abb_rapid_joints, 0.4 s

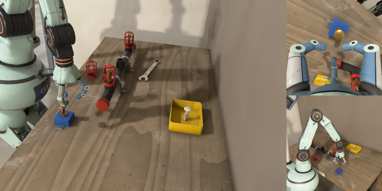R joints 35 13 132 12 26 -133, 278 -199 910, 3 -1 -100, 4 100 0, 43, tips 0 -30 133, 25 15 133, -25 14 132. Torso joints 268. Base. Camera 639 -943 1471, -10 83 -55, 99 16 7
MoveAbsJ [34.6,13.4,132.4,12.4,26.2,-132.8], vmax, fine, tool0;
g_MoveTo 42.6;
Set_thumb [0.0,-29.9,132.6];
Set_index [25.1,14.5,132.8];
Set_middle [-25.2,14.4,132.4];
Set_torso [268.1];
Set_base [0.0,0.0,0.0];

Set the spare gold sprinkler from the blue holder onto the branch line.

MoveAbsJ [38.8,13.0,136.1,12.4,24.3,-139.5], vmax, fine, tool0;
g_MoveTo 42.9;
Set_thumb [0.0,-29.8,132.6];
Set_index [25.4,14.6,132.9];
Set_middle [-25.1,14.4,132.5];
